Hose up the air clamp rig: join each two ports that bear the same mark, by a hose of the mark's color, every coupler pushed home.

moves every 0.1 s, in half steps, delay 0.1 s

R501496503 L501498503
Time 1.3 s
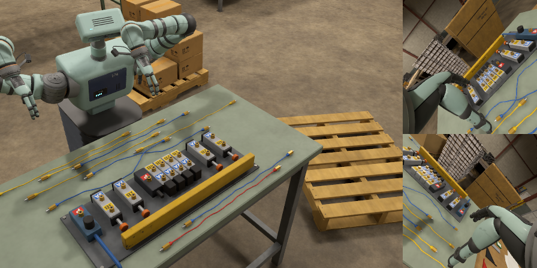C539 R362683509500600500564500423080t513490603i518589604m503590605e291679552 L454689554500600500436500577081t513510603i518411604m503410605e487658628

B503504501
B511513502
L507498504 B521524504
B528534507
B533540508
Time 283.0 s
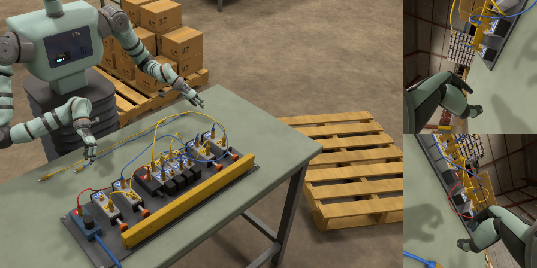C539 R400741509483588455563475427019t513517604i513561605m506536563e325718514 L501738596551584519432526569019t513483604i513439606m506464562e437727669

R467532522493492547500 L442542532546498490500
R471526520495492541500 L442538526544496496500
R477522517498494533500 L450530520538498499500
R482516511497496524500 L461522513527498500500
R489506506499498513500 L479510508513498501500
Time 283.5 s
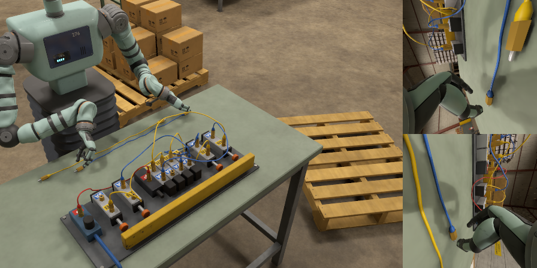C539 R392749514455573448574498432019t513517604i513561605m506536563e327724523 L487748605557566550433502574019t513483604i513439606m506464562e427730670

L495500503504498501500
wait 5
L499498501
hold
hold
hold
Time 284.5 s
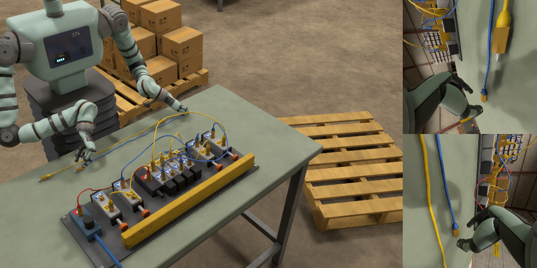C539 R391749515452571448574501433019t513517604i513561605m506536563e326725525 L486750605556564553432499573019t513483604i513439606m506464562e425730669

R500514500497502500500t500505500i500496500 L497512500500502500500t500495500i500506500
R501530501 L497526500500504500500
R501526501t500505500i500496500 L497526500i500506500
R499518501t500504500i500496500 L497518500t500496500i500506500
R497508500t500504500i500496500 L497508500t500496500i501506500
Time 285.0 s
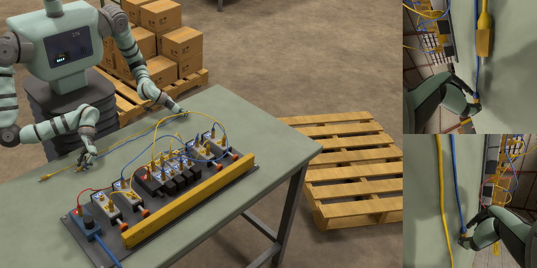C539 R391755515452570448573500432012t513522604i513557605m506536563e327725524 L485755605557564552433498574012t513479604i513445606m506464562e425730670

Rt500504500i500496500 Lt500496500i501507500
Rt500504500i500496500 Lt500496500i501507499
Rt500505500i500496500 L499500501t500496500i501508499
R500500500i500495500 Lt500497499i501506498
Rt501505500i501495500 Lt501491497i502512496m500500498
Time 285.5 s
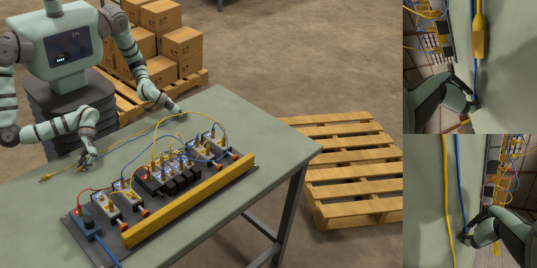C539 R391756515452570448574500432005t512527605i513553605m506536563e327725524 L485756605557564552433499575006t513475605i513450606m506464562e425730670

Rt501505498i501495498m500500499 Lt501485495i503517493m500500497
Rt502511496i502489496m500500498 Lt501484495i503518493
R500498500t502516494i503484494m500500497 L501496499500500503500t501484495m500500497
R508484494505502494500i503484494 L506478484496500507500m500500497
R519466488512502487500m500500497 L512454465489500512500t501486496i502514495e515508462
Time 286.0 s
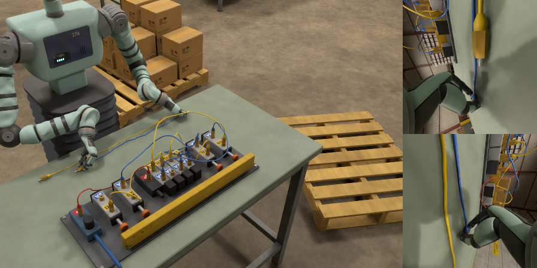C539 R392755515452571448573500432002t513529604i513551605m506536560e327725524 L486755605556565551433498575003t513474604i513452605m506464559e425730670

R529446480517504481500t501510497i501490497m500500497 L510436441482500517500t501491497i502509497m500500497e518512438
R532436473520504475500t500506498i500494498 L504424423476502518500t501493498i501507498
R531432463523504472500t501508498i501493498m500500497 L487428410469504520500t501492498i502508497m500500497
R523432453524506470500t501510497i502491497 L469438405464506522500t501490497i502510496e504508412
R514434448525506469500t501512496i502489496m500500497e488466454 L462442404463506520500t501488497i502512496e529496432
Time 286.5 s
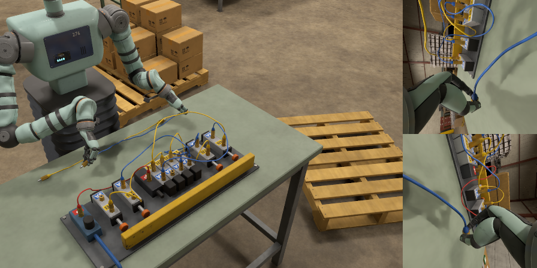C539 R401741507468588465570497429003t513528604i513551605m506537556e329721518 L485739584543584533435503576004t513475604i514452606m506463555e428733651

R513436447525506469500t501513496i502488496e480462453 L462442404463506520500t501486495i502513495m500499498e544488442
R513436447524506468500t502515495i502486495m500500498e479464457 L462444404462506522500t501484495i502514495e542484444
R513436447524504468500m500501498 L462448404462506522500t501483494i502516493e537482444
R513436447525504469500t502515494i502485494 L464448403460506521500e540478450
R511438446525506469500 L464446403460506521500e537476453
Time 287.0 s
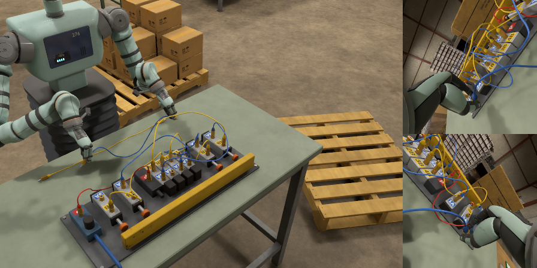C539 R406724493496599489565495424002t513529604i514551605m506537553e324711507 L474724555525597498437518576004t514474604i513452605m506462553e437731633

R511442446524506468500 L464448406462506522500e539472457
R514444445524506468500 L466450406462506522500t501484495i503517493e533472457
R524458443525506469500 L482458400466506526500e537466450
R534478441525506469500 L503468395475506534500e538456440
R539494438524506468500 L532482395485504540500e536444430
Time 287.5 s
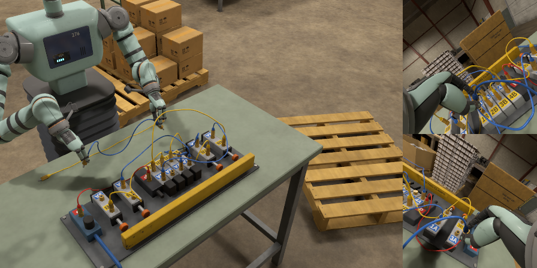C539 R412710477526596514559496419002t513529604i513550605m506538553e322705502 L466712526502594466436527571004t513474604i517453606m506462553e447723619

R541506443524506468500 L555496396494502546500e543430428
R530534457522506469500 L562512400497502548500e547422435
R517560475520506472500 L559526413496500547500e532428440
R505568491517504478500 L540554450491500535500
R499564501513504482500 L518580483486498522500e496506504
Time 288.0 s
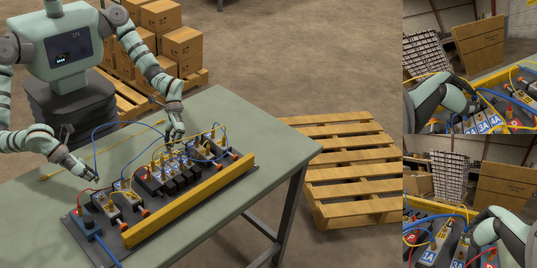C539 R421719465552579532554498416002t513529604i513550605m506538553e326710506 L478715499462584462431501573004t512474604i518453606m506462553e457704600

R497554506509504487500 L507578501488498513500e500516518
R499540507507502490500 L506560508491498508500e499514516
R499522504 L505536507
hold
hold
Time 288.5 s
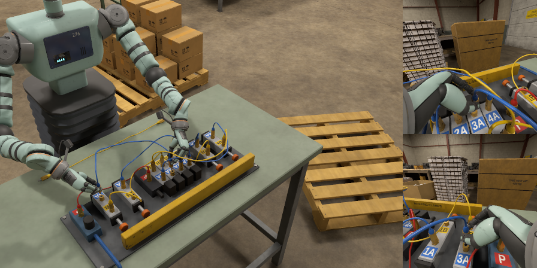C539 R421730465560571536553499415002t513529604i513550605m506538553e325717513 L480730497454577456431500572004t511474604i518453606m506462553e456706602

hold
hold
R500496503
hold
L500496506
